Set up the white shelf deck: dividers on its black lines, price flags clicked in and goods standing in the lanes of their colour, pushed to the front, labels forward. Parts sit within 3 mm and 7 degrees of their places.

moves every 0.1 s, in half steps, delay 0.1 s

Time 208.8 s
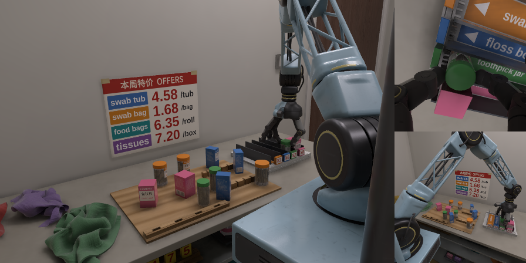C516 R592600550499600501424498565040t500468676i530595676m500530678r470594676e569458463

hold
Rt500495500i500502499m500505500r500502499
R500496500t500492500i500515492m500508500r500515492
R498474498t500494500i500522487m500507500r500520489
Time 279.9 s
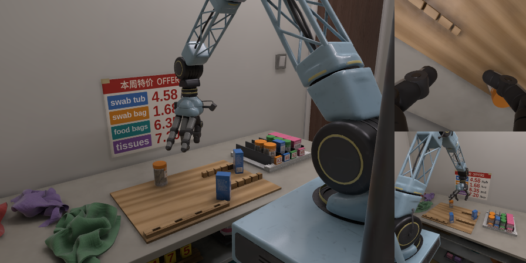C516 R484585511500600498460498408063t500455676i530624657m500542678r470625657e538445438

R385504443
R396508450
R423514464500498500500
R453518477
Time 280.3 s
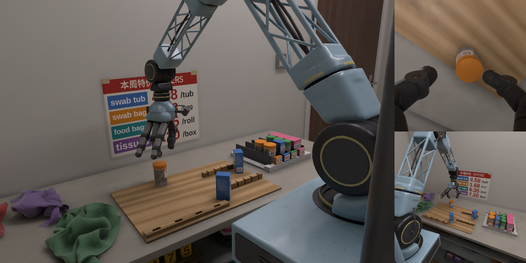C516 R462587500500600497461497408063t500455676i530624657m500542678r470625657e527448436

R479512488
hold
hold
hold
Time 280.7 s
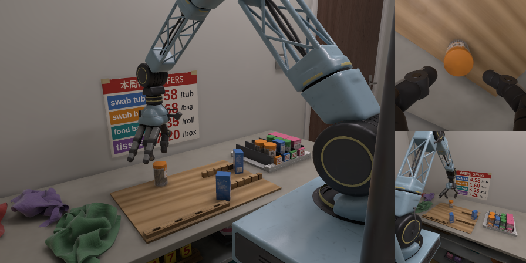C516 R460589499500600497462497408063t500455676i530624657m500542678r470625657e526449436

R502514502500500502500
R502530504
R502544504500498502500
R502546502
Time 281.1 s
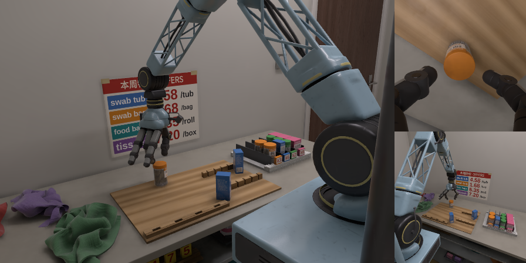C516 R460594499499600497462497407063t500455676i530624657m500542678r470625657e525451438

R502538500
R500526500
R500514500
hold
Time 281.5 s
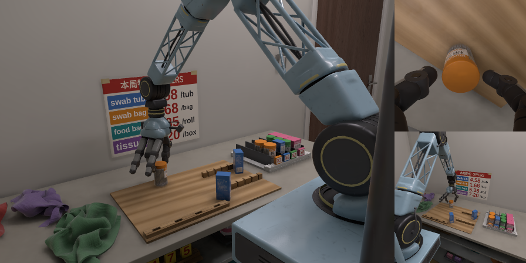C516 R460600499499600497463497407063t500455676i530624657m500542678r470625657e523454441

hold
hold
R500498498t500502500m500499500
Rt500505500m500495500
Rt500509500m500492500
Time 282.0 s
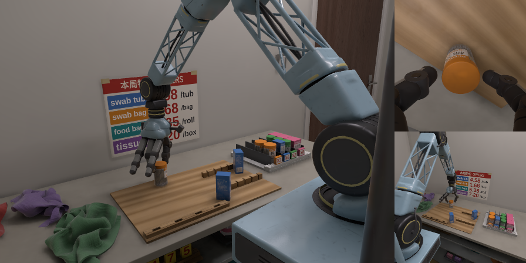C516 R460600499498600497463497407063t500456676i530624657m500542678r470625657e523454441

Rt500501500m500499500
Rt500504499i500498502m500494499r500499501
Rt500501500i500501500m500499500r500500499
Rt500505500m500495500
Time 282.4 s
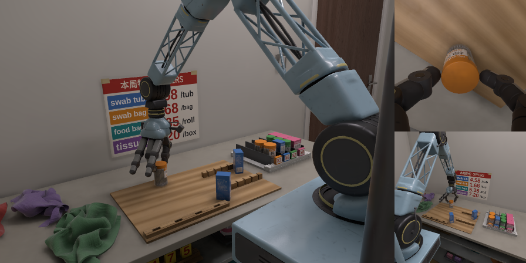C516 R460600499498600497463497407051t500461676i530624658m500536677r470624658e523454441

Rm500496500r500501499
Rt500501500m500500501
R500496500t500503499i500499501m500495499r500503498
R500476500t500506498i500495504m500490497r500498501
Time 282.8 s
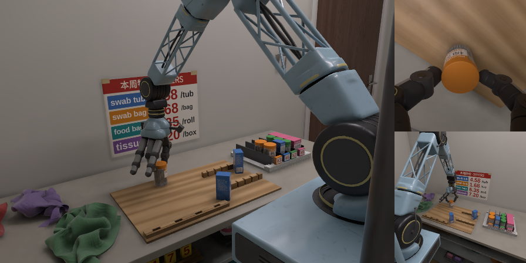C516 R460600499498600497463497407050t500463676i530624658m500536678r470623659e523453441

R504452502500502500500t500508498i500491507m500486496r500493506
R519422512500506500500i500491507r500492506
R541406525500512500500t500509498i500492506m500487497r500492506
R565412543500522500500i500492505r500492506
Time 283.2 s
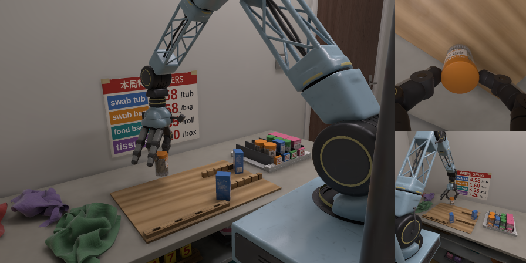C516 R464585501498600498458497409047t500463675i530615665m500534677r470614665e530447436

R587432554500528498500i500492505r500492505e543474485
R598454565498532498500i500492505r500492505e538484496
R603470569500534500500i500492505r500493505e535490504
R607484570500534500500i500492505r500492504
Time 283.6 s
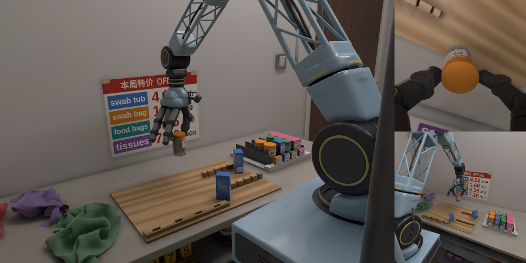C516 R484574514498600498439497421047t500464675i530605671m500534677r470606671e539443434

R608492568500534498500i500492504r500494503
R609496570500534498500i500494503r500499500
R607498570500536500500i500496502r500497501
R609498570502536500500i500496502r500496502
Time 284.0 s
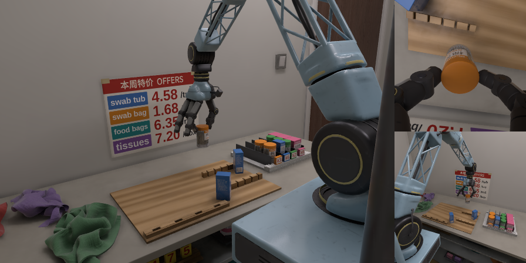C516 R506573529497600498421497439047t500464675i530598675m500534677r470601673e546443439

R608498568502534500500
R608498568500534500500r500496502
R607498570500534500500e518518534
R607500570500534498500
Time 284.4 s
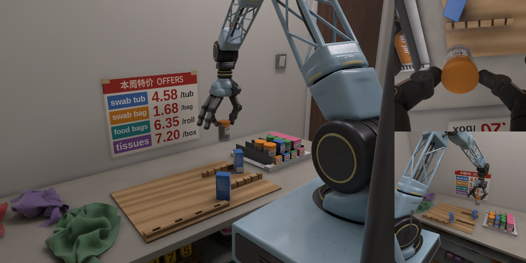C516 R530573544497600499408497462047t500464675i530595676m500534677r470596676e551446446

R604500567502534498500
R600502563502532500500
R587506556502528500500
R563510541500522500500
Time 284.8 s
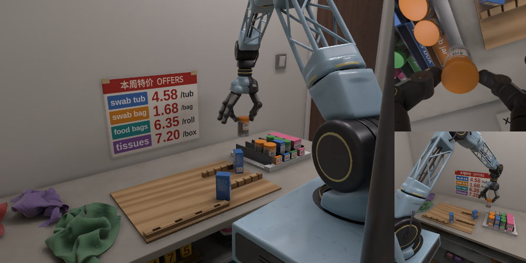C516 R550573558497600500401497484047t500464675i530595676m500534677r470595676e557452455

R541512525500514500500
R519508512
hold
hold
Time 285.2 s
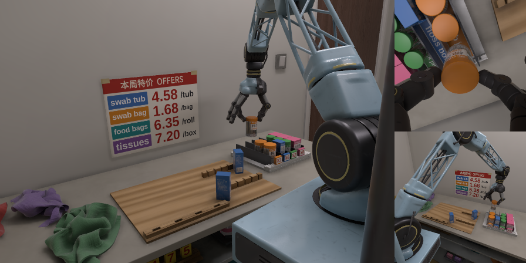C516 R556575561497600500401497490047t500464675i530595676m500534677r470595676e558454458

hold
R502524498502502500500
R502546498504504500500
R502552496
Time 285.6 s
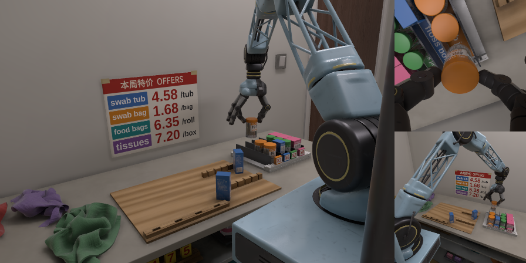C516 R556580561497600501400497492047t500464675i530595676m500534677r470595676e558455459

R500542498
R502526498
hold
hold
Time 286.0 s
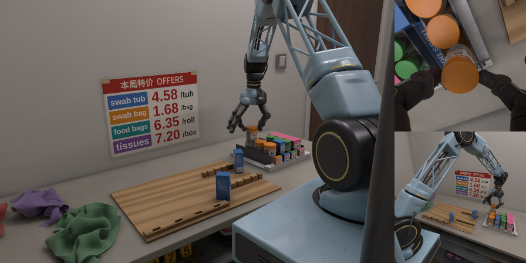C516 R556586561497600501400497492047t500464675i530595676m500534677r470595676e558457461

hold
R498502500
R498504500
R500512500
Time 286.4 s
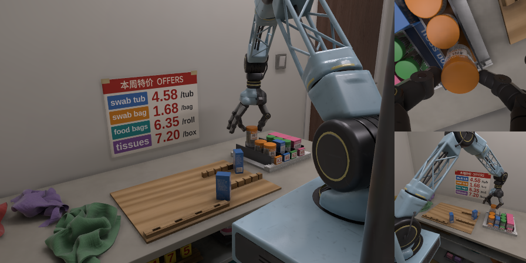C516 R556586561497600502400497492047t500464675i530595676m500534677r470595676e558457461

R500522500
R502538500
R500550498
R502550498
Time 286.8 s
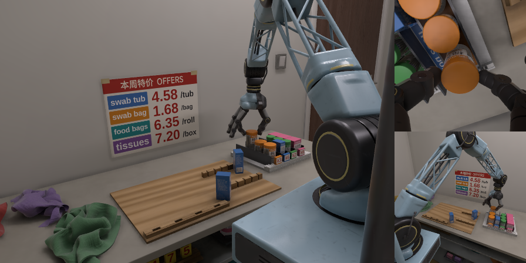C516 R556594561497600501400497492047t500464675i530595676m500534677r470595676e558460464

R504538496
R504520496
hold
hold
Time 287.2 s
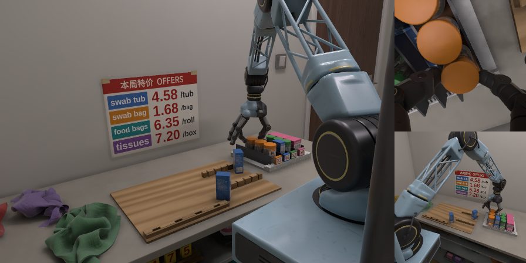C516 R557599560497600502400497492047t500464675i530595676m500534677r470595676e558461466

R500500500t500507499m500490498
R500502500t500502500m500497500
Rt500499500m500501500
hold
Rt500499500m500501500
Rt500499500
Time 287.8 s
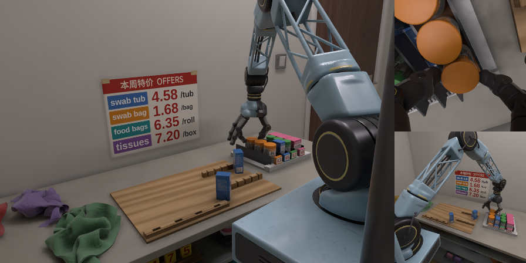C516 R557599560497600502400497492050t500462676i530595676m500536678r470595676e558461466

Rt500497500m500503500
R500496500t500496500m500504500e492502499
R500474500m500503500
R495448493500502500500i500513493m500502500r500513493
R481434458498506500500i500519490r500517491
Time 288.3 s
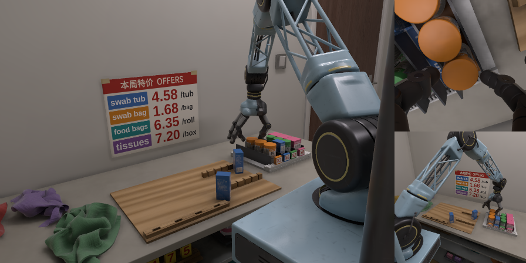C516 R556594560497600502400497492057t500459676i530596676m500539678r470597676e557459463

R465438419498508500500i500519489r500519489
R451454393498510500500i500515490r500514490
R448472381498512500500i500511491
R448488377498512498500i500511491r500505496
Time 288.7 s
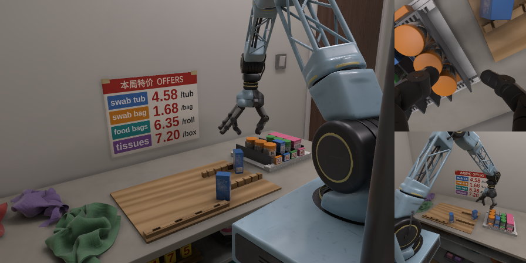C516 R547584539497600502400497500058t500458676i530617664m500539678r470615665e554446445

R445494375498512498500
R443498374498512500500r500507495
R445502375498512500500r500505496e487462421
R445502375496512500500r500505496
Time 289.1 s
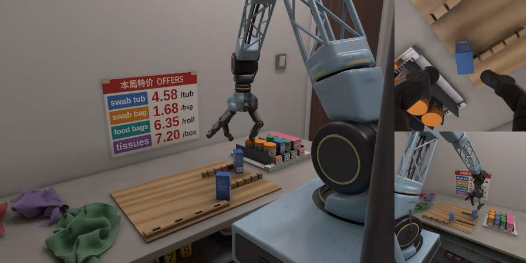C516 R536583513497600502400497509058t500458676i530624657m500539678r470620661e552436427

R443502374496512500500r500505496
R445504375498512500500
R446506377498512500500
R448506383496512500500
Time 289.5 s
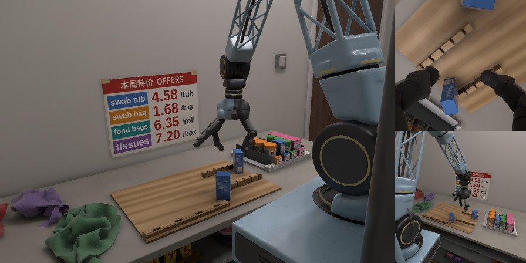C516 R524584486498600502402497518058t500458676i530624657m500539678r470624658e552430411

R454508397496510500500
R467512423498506500500
R478514452498504500500
R489510477
